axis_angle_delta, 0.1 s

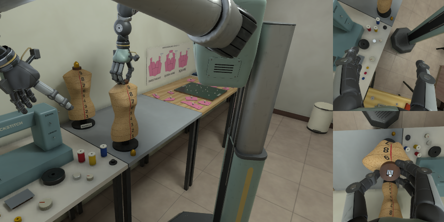R 444 -194 364, 1 1 -100, 49 87 1, 42, tips 0 -28 144, 23 24 145, 0 32 147, -23 22 145. L 556 256 412, -23 -43 -87, -96 24 14, 126, tips 0 76 145, 23 -74 147, 0 -74 147, -23 -74 146. Base. Camera 183 822 674, 4 -91 -41, -100 -7 5

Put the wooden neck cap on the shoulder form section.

right position: 0.0 -0.1 -0.4; rotation: -0.47 0.88 0.04 0.3; gripper: 2.8; thumb: 0.0 1.0 -0.2; index: 0.0 -0.3 0.0; middle: 0.0 -1.3 -0.2; ring: 0.0 -0.1 0.0
left position: 0.1 0.0 0.0; rotation: 0.99 0.16 -0.01 0.1; thumb: 0.0 -0.1 0.0; index: 0.0 -0.1 -0.1; ring: 0.0 0.0 0.0
base: 0.0 0.0 0.0
